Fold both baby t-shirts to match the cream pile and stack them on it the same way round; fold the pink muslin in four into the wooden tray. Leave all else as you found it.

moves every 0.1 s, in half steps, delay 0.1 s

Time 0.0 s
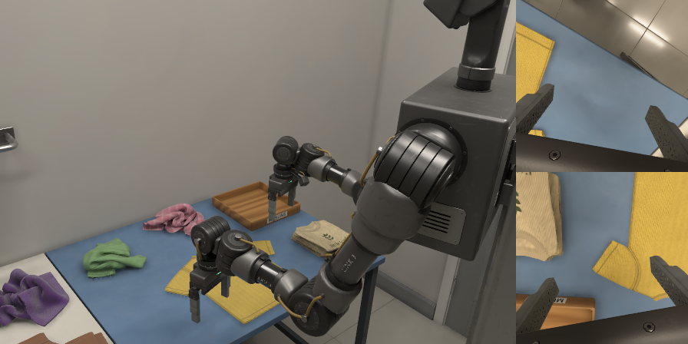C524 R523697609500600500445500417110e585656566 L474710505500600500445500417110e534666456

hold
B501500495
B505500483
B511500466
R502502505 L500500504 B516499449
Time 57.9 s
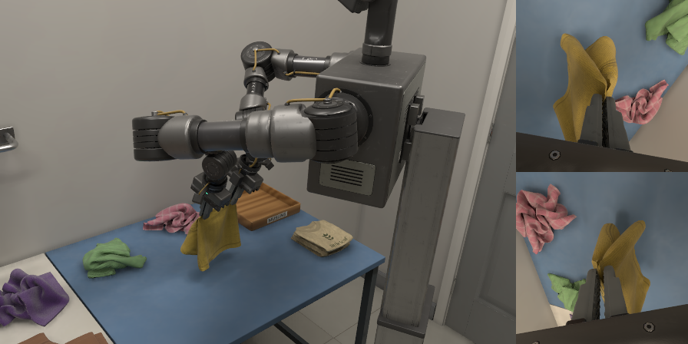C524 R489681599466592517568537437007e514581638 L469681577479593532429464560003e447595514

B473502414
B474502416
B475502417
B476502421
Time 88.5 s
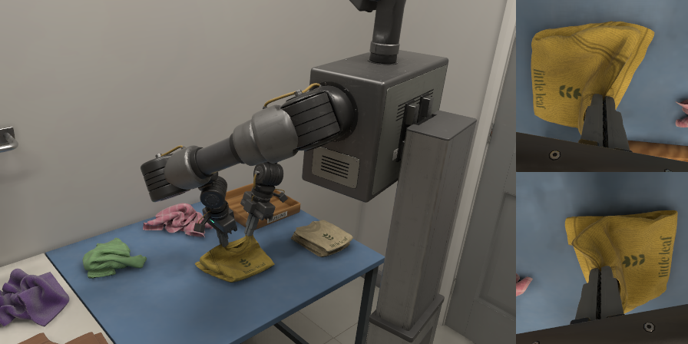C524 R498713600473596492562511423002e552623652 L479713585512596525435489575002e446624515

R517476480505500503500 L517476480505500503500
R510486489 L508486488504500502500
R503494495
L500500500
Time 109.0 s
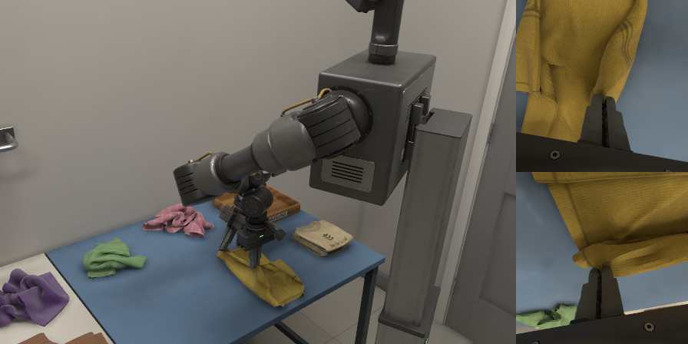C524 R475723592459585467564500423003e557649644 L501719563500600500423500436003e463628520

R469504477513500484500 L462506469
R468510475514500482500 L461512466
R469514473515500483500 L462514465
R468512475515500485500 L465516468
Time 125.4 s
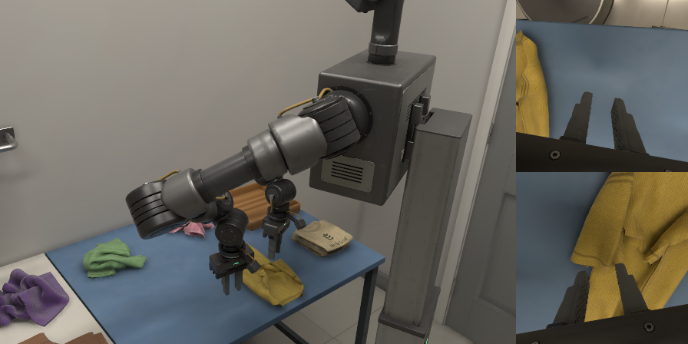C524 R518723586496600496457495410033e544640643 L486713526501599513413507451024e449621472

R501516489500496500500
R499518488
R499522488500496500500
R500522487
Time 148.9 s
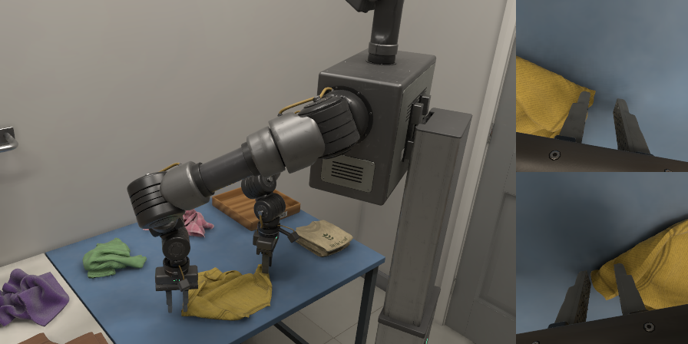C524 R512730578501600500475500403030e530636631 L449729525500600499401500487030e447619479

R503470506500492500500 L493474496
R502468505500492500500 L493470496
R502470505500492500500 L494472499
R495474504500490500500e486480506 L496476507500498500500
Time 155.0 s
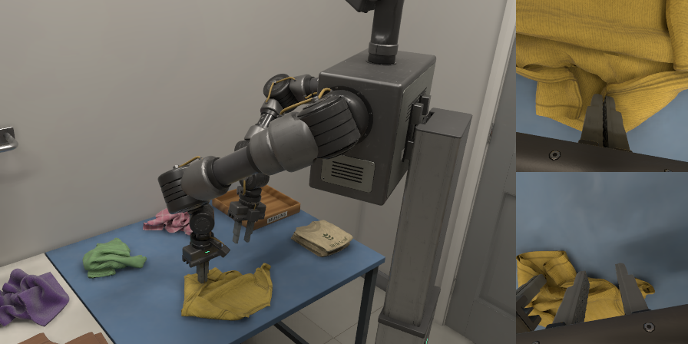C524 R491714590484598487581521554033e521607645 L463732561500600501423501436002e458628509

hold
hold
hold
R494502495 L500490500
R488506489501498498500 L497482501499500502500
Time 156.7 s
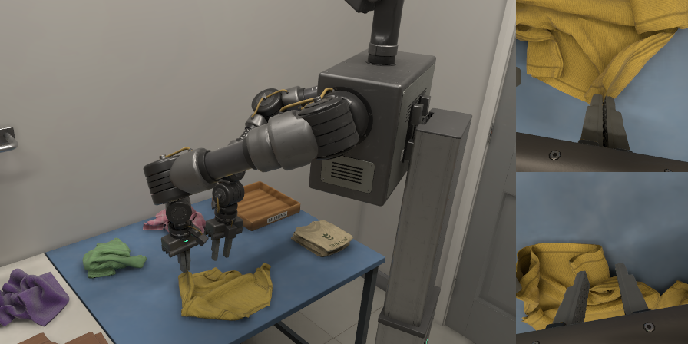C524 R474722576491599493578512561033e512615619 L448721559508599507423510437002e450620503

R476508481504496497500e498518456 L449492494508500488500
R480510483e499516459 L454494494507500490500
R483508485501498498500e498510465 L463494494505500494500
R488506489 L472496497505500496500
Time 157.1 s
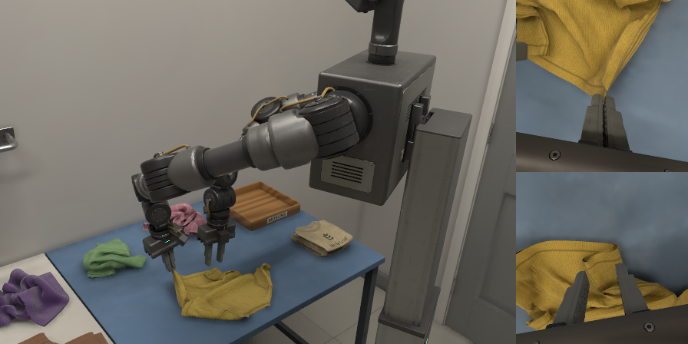C524 R470724572493600494577510563033e511618610 L438719558515598512424519438002e450618503

R494502495 L485498499
L496498500
hold
hold
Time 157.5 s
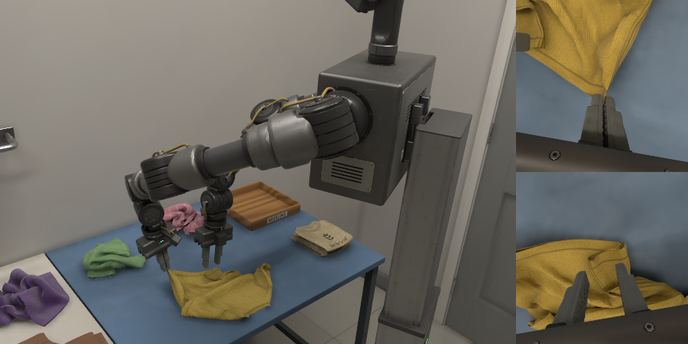C524 R469724571493600494577509563033e511618608 L436719558515598513424520438002e450617503

hold
hold
Re504508502
Re512524502 L500500500
Re519536507
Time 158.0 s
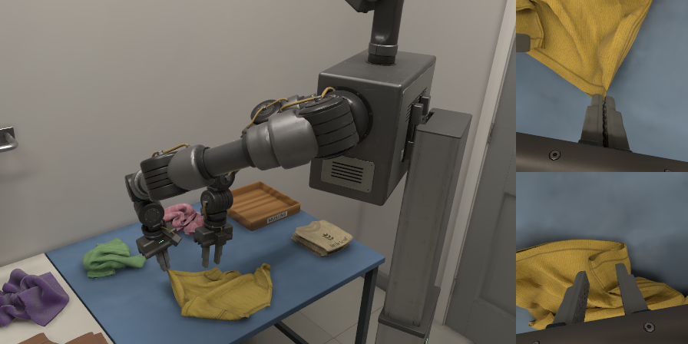C524 R469724571493600494577509563033e511619609 L436719558515598513424520438002e450617503

Re527548505
Re529552506
R497500501502500501500e530548499
Re530550498
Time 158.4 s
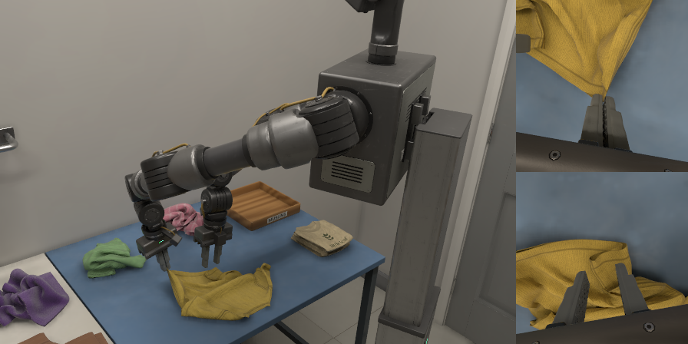C524 R469724571493600494577509563033e517628610 L436719558515598513424520438002e450617503

Re525538495
Re527538496
Re526536493
Re527536491
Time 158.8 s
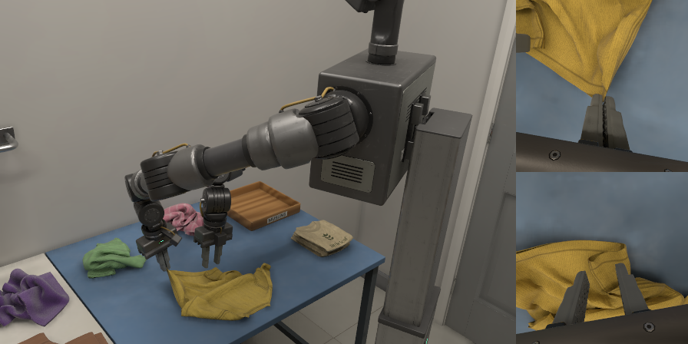C524 R469724571493600495577509563033e522636609 L436719558515598513424520438002e450617503

Re528536490
Re529536488
Re530536486
Re529534483
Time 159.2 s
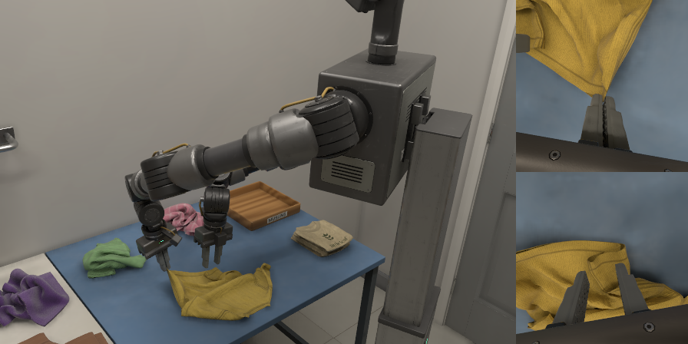C524 R469724571493600494577509563033e527643606 L436719558515598513424520438002e450617503

R499504497500500500500
R497512496
R496518495
R495522493501500498500
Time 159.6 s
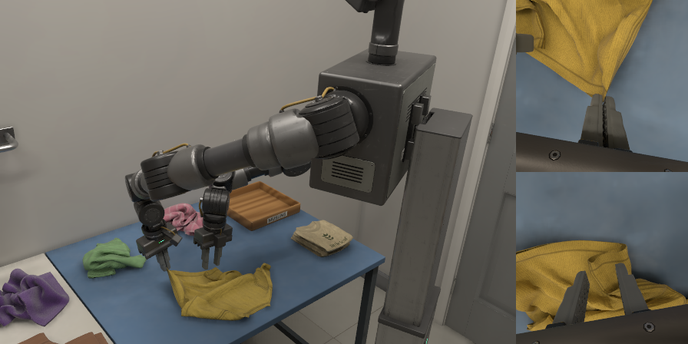C524 R468726571493600494577509563033e529645604 L436719558515598513424520438002e450617503

R495522493
R493522492503500499500
R495524493
R495520493
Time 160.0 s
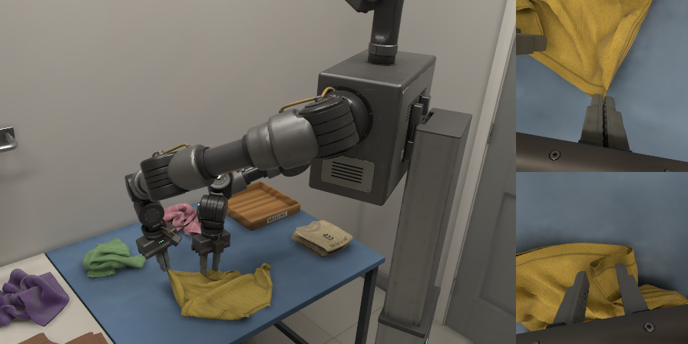C524 R467731569494600496577507564033e527643600 L436719558515598513424520438002e450617503

R497516496
R498510499500500500500
hold
R500502500500500500494
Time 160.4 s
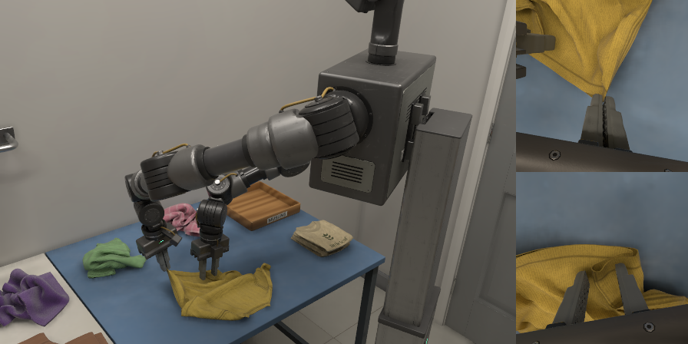C524 R467733569495600496577507564033e526642598 L436719558515598513424520438002e450617503

R502502501
R504500502500500500489
R505500503
R504500505500500500494
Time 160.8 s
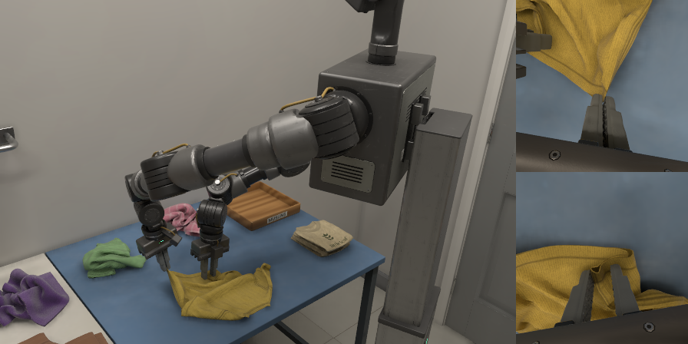C524 R467733569495600496577507563022e526643598 L436719558515598513424520438002e450617503

R504500505
R504500505500500500495
R507500504
R507500504500500500497
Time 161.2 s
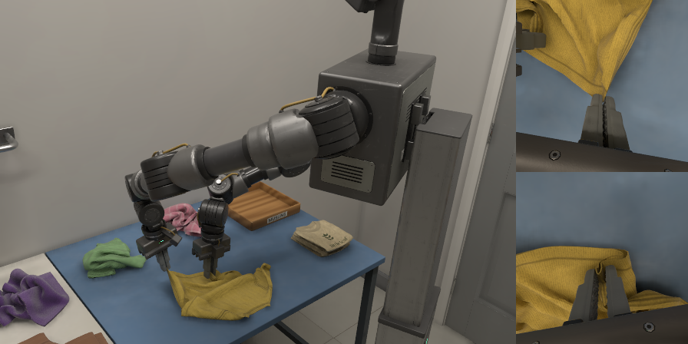C524 R468734570495600496577507564011e527644600 L436719558515598513424520438002e450617503

R504500505
R504500505500500500495
hold
R504500502
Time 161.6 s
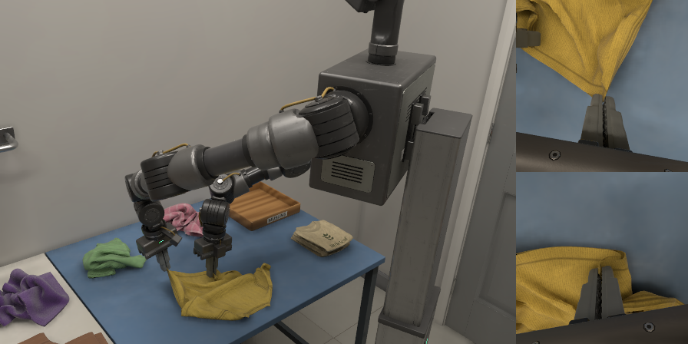C524 R469734571495600496577507564003e528644601 L436719558515598513424520438002e450617503

hold
hold
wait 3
R501492503
R503486504
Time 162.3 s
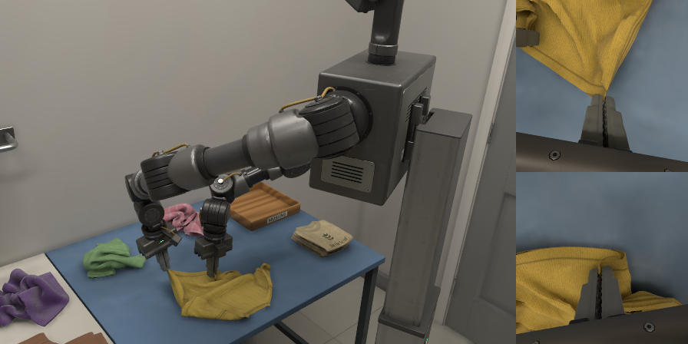C524 R469733571495600496577507564003e528645602 L436719558515598513424520438002e450617503

R503480506
R503478506
R503476506
R505478507e509506509
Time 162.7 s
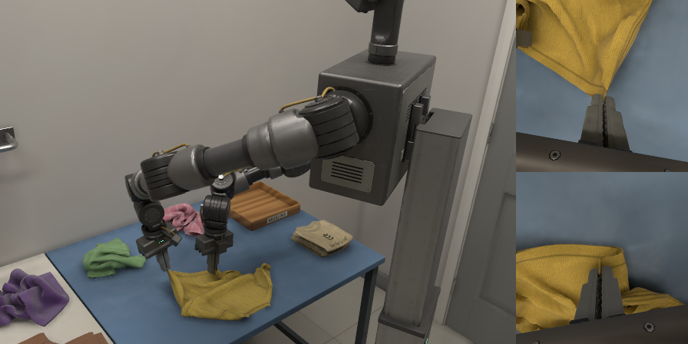C524 R470729572494600496577507564003e529645604 L436719558515598513424520438002e450617503

R509482514e512510515
R511484522497500501500e518512523
R515486532496500503500
R517488538495500504500
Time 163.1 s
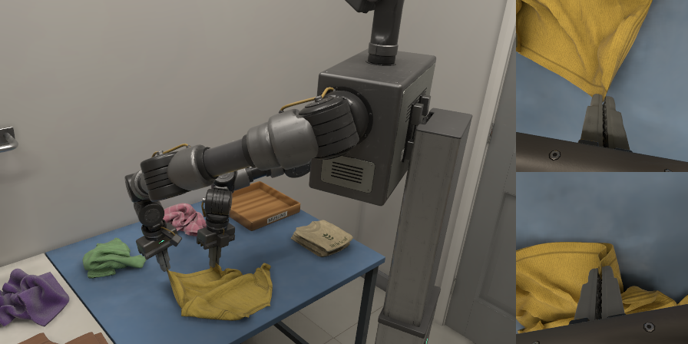C524 R472726575494600495577508564003e533648609 L436719558515598513424520438002e450617503

R519488541495500504500
R520490540495500504500
R516492535
R511494526498500504500
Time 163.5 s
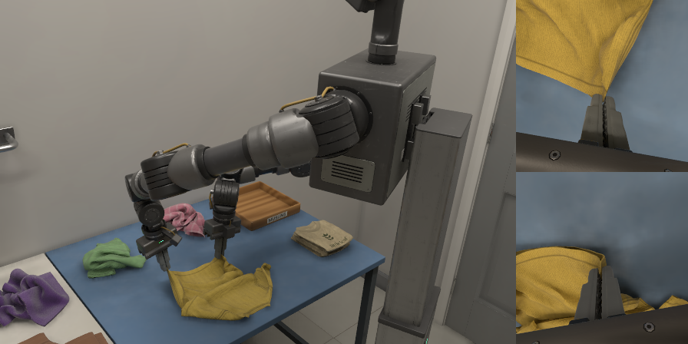C524 R475723583491599492576512563003e539651617 L436719558515598513424520438002e450617503

R506496514
hold
hold
hold
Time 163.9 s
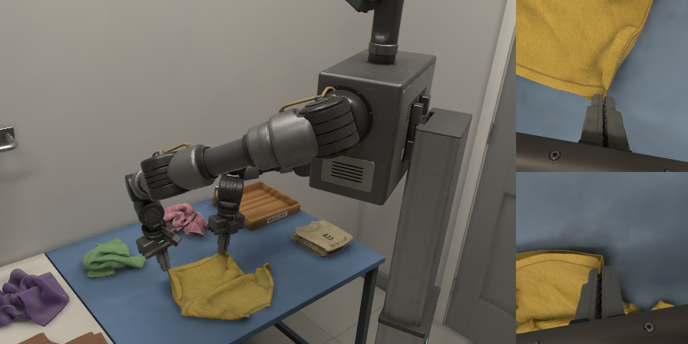C524 R476723586489599492576514563003e540651619 L436719558515598513424520438002e450617503

hold
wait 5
R500500509499500502500 L497502505502500501500
R498500517500500504500 L494502511504500502500
R501500525501500507500 L493504514504500505500
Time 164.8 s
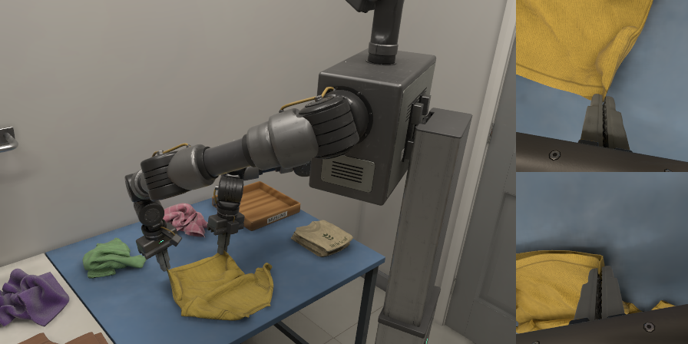C524 R476723587489599492576514563003e541651620 L436719558515598514424520438002e450618504

R501500530500500509500 L492504516505498507500
R499500533500502509500 L491506518505498507500
R498500535502502510500 L488506519508498506500
R498500535502500510500 L487506520507500508500
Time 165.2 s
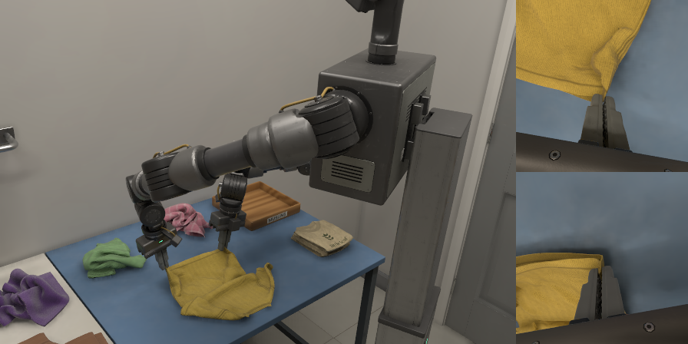C524 R476723593483598492576518563003e546652625 L434720562511598517424519438002e451619504

R498502535502500510500 L488506519507500508500
R495502536502500510500 L489506521507500508500
R494502533501502512500 L487508520506498505500
R493502530502502510500 L488508519506498505500
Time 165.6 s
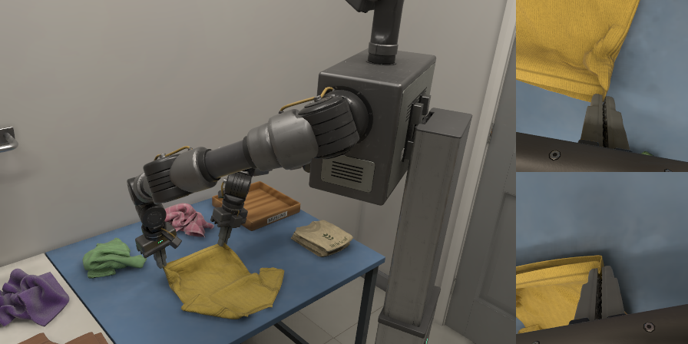C524 R475723600476597493574522563003e551653631 L432722566506597522423518438002e452620505

R493502526500500509500 L486508518506500505500
R491502522501500507500 L487510516504500505500
R491506522501500507500 L487512516505500503500
R489510521501500507500 L489514517506500501500
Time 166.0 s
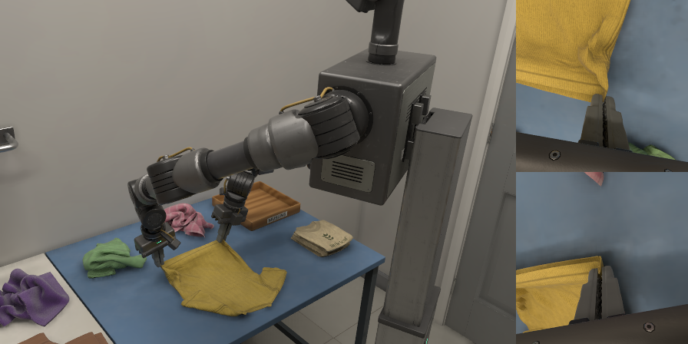C524 R473724605471595494573526563003e553653635 L429723569503597525423518439002e453622508

R489512521501500507500 L487514516506500501500
R488514519499500506500 L486516518506500501500
R488516519499500506500 L487518516506500501500
R488518519499502506500 L489518517507500499500
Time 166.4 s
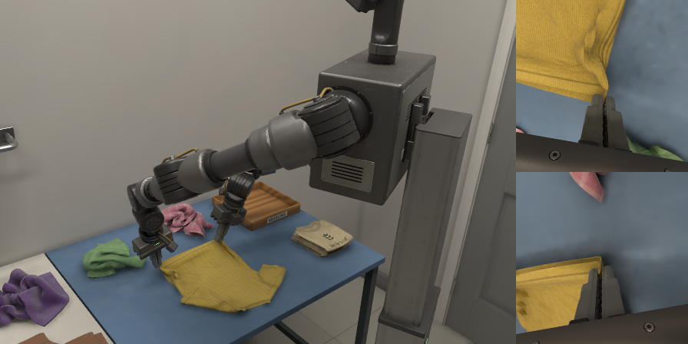C524 R471726609467594494572530563003e554652637 L427727573502595530423521440002e457625513

R488518519501502507500 L488516514507500499500
R490516515501500507500 L488516514507500499500
R493514514 L490514511505500498500e538516549
R494510512500500504500 L493512510505500498500
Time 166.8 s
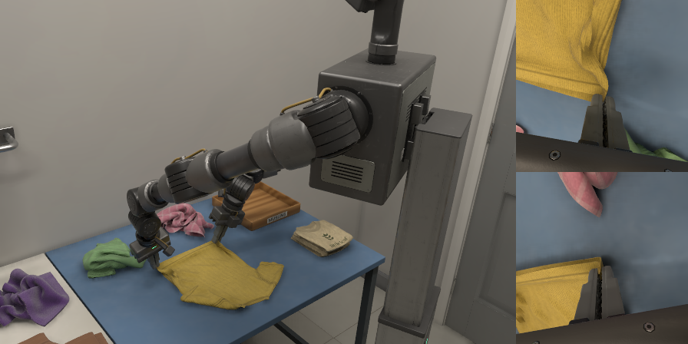C524 R469730612463593494571533563003e555652637 L424730576503594534423525441002e464628522

R495508509 L494508508
R497504505 L497504505
hold
R500500500
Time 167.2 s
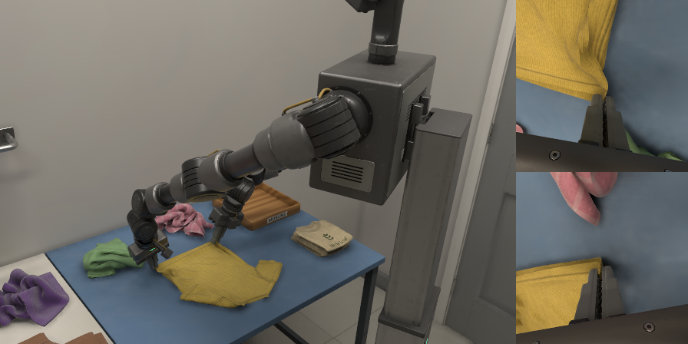C524 R468731614461592494570534563003e555652637 L424731577504593536423526441002e468630526

hold
hold
R502500501499500502519
hold
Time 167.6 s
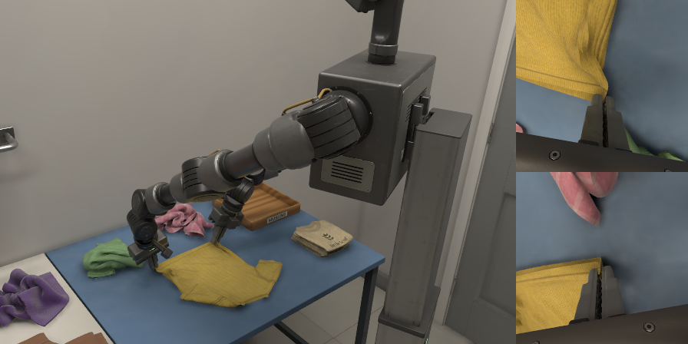C524 R468732614461592494570534563003e555652637 L423731577504593536423526441002e468630526

R504500502
R504498502
R507494504
R510488507499500497500
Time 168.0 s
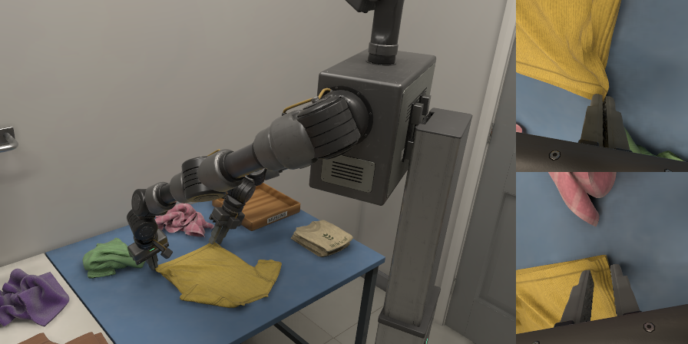C524 R469731614461592494570534563022e556652638 L423731577504593536423526441002e468630526

R515482510500500496500
R517478511501500494500
R516478508501500494500
R513476505498500495500
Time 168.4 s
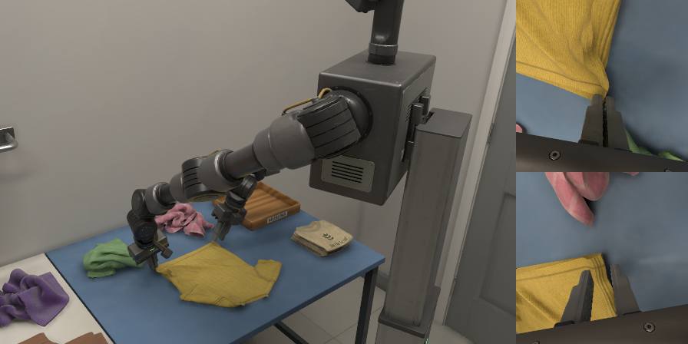C524 R472728616463593494571532563022e557651641 L423731577504593536423526441002e468630526

R509480496498500495500
R506480485498500495510
R501482467498500495500
R501482455498500495500
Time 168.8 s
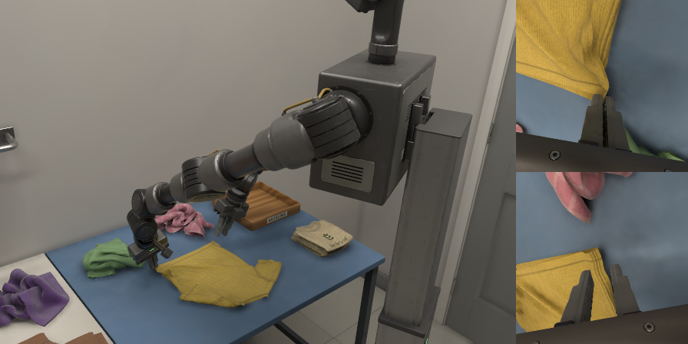C524 R473724615467594493572530562030e556651640 L423731577504593536423526441002e468630526

R501482442498498495500
R500482435498498495500e481510463
R501482428497500494500
R500484421497500494500
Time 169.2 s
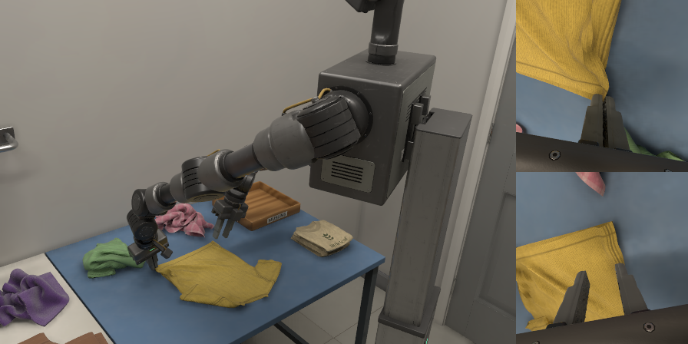C524 R473720603470595491573529562032e552653633 L423731577504593536423526441002e468630526

R500484421496498495500
R500486417497498496500
R500486421498500495500
R501486424498500495500
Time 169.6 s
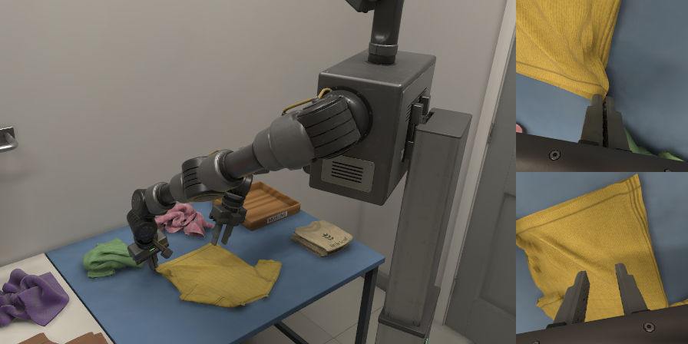C524 R473717587473596489573528562032e547654624 L423731577504593536423526441002e468630526

R499486432497500496500
R500490439497500496500
R500492453
R500494464
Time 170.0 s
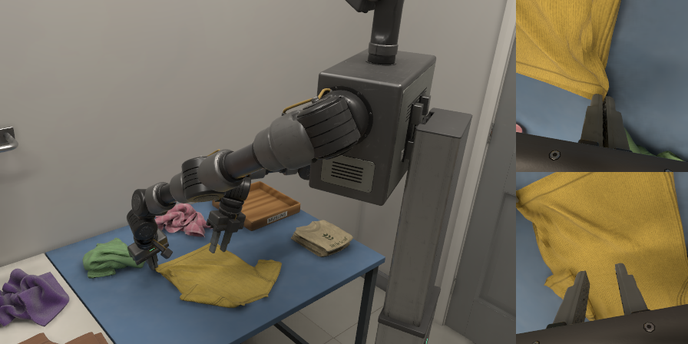C524 R473715574476596488574526562032e543654616 L423731577504593536423526441002e468630526

R501496480
R500498491498498499500
hold
hold
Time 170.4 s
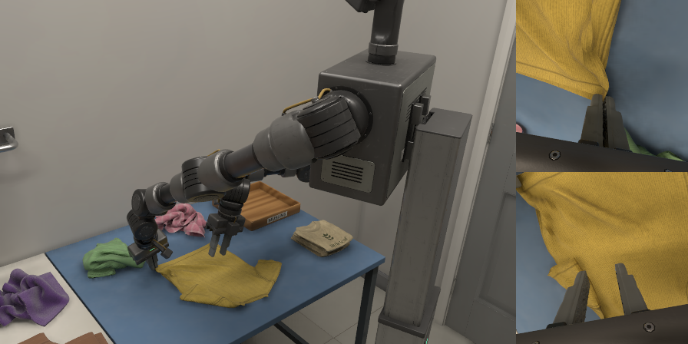C524 R473714570476596487574526562032e542654614 L423731577504593536423526441002e468630526

hold
R500502500
R502504501 L500498500
R502508501e502512496 Le501504507
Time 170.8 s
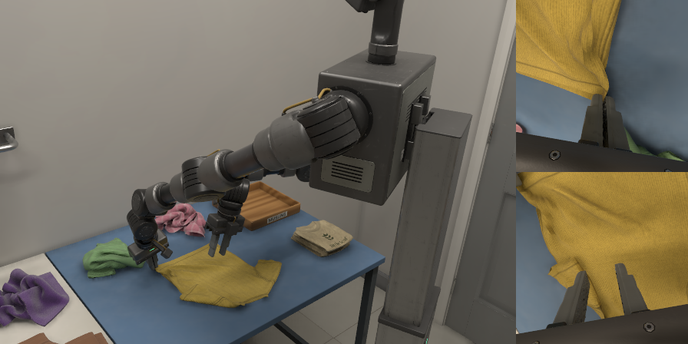C524 R473714570477596487574526562032e542654614 L423731577504593536423526441002e468630526

R500512500e501518494
R500516500e500520496 Le506508519
R500514500e498516499 Le511506526
R500516500e498516499 Le513506527
